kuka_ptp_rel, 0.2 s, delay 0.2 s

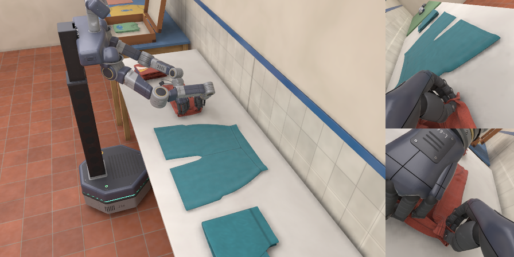R joints 41 71 -80 45 108 -82 -91, 568 -255 28, 0 2 -100, 0 100 2, 2, tips 17 41 123, 21 59 125, 4 58 125, -13 53 122, -28 55 110. L joints -20 63 -61 49 71 -58 -34, 445 -257 28, 0 -2 -100, 1 100 -2, 1, tips 15 -42 122, 21 -57 125, 4 -58 125, -12 -54 121, -28 -56 110. Torso joints 541. Base. Camera -57 -1881 1226, 27 74 -62, 94 -33 1

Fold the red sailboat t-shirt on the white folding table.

R: PTP_REL {A1 0.23, A2 1.54, A3 -1.19, A4 1.48, A5 1.30, A6 0.26, A7 1.58}
R: GRIP(0.0)
L: PTP_REL {A1 1.39, A2 0.04, A3 0.23, A4 2.37, A5 -0.15, A6 -0.68, A7 0.86}
L: GRIP(0.0)
L: SET_middle({middle_x 0.8, middle_y 1.0, middle_z -0.5})
L: SET_ring({ring_x 0.0, ring_y 1.3, ring_z 0.1})
L: SET_little({little_x -0.1, little_y 1.0, little_z 0.0})
SET_torso({t1 1.0})
